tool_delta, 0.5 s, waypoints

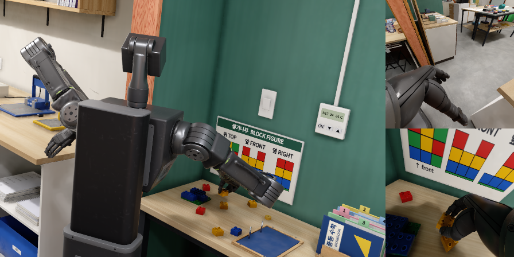R 224 725 1825, -23 93 30, 79 0 61, 26, tips 13 19 104, 19 58 105, 4 57 105, -8 34 48, -18 34 44. L -462 594 1745, -26 82 52, 71 -21 67, 81, tips 13 10 103, 18 -89 104, 3 -89 105, -11 -90 102, -24 -88 86. Base. Camera 790, 3 25 97, 99 -12 0

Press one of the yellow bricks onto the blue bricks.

R592464534512501472485t501529489i499485495m500485494r499502498l500502499 L500500500500500500500 B500500500
